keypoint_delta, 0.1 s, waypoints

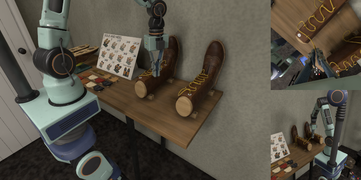R 76 341 681, -1 100 -1, 94 2 33, 6. Base. Camera 534, -4 54 84, 100 8 0

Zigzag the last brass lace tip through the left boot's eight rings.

R510476477496500510486501485 B500500500
